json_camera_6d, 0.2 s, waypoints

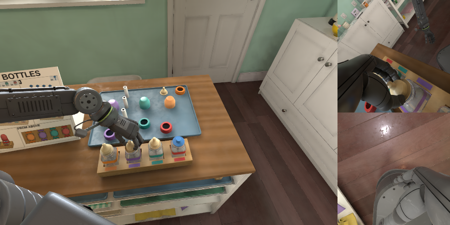R 273 681 684, -46 -14 88, 22 94 27, 81, tips 13 -10 103, 18 89 104, 3 90 105, -11 90 102, -24 88 86. L -128 108 556, 0 67 74, -98 -16 14, 23, tips 12 -20 104, 20 -56 105, 5 -56 105, -8 -35 47, -18 -34 43. Base. Head 22 48. Camera 1366, 0 -67 -74
{"right": {"position": [0.273, 0.681, 0.684], "rotation": [0.862, -0.314, 0.398, 0.218, 0.939, 0.267], "gripper": 0.081, "thumb": [0.013, -0.010, 0.103], "index": [0.018, 0.089, 0.104], "middle": [0.003, 0.090, 0.105], "ring": [-0.011, 0.090, 0.102], "little": [-0.024, 0.088, 0.086]}, "left": {"position": [-0.128, 0.108, 0.556], "rotation": [-0.208, 0.726, -0.655, -0.978, -0.155, 0.138], "gripper": 0.023, "thumb": [0.012, -0.020, 0.104], "index": [0.020, -0.056, 0.105], "middle": [0.005, -0.056, 0.105], "ring": [-0.008, -0.035, 0.047], "little": [-0.018, -0.034, 0.043]}, "base": [0.000, 0.000, 0.000], "head": [0.386, 0.838]}

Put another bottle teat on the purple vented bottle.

{"right": {"position": [0.273, 0.681, 0.684], "rotation": [0.862, -0.314, 0.398, 0.219, 0.938, 0.268], "gripper": 0.081, "thumb": [0.013, -0.010, 0.103], "index": [0.018, 0.089, 0.104], "middle": [0.003, 0.090, 0.105], "ring": [-0.011, 0.090, 0.102], "little": [-0.024, 0.088, 0.086]}, "left": {"position": [-0.128, 0.109, 0.556], "rotation": [-0.208, 0.727, -0.655, -0.978, -0.155, 0.138], "gripper": 0.009, "thumb": [0.012, -0.023, 0.104], "index": [0.020, -0.054, 0.105], "middle": [0.005, -0.054, 0.105], "ring": [-0.008, -0.035, 0.048], "little": [-0.018, -0.035, 0.043]}, "base": [0.000, 0.000, 0.000], "head": [0.388, 0.838]}
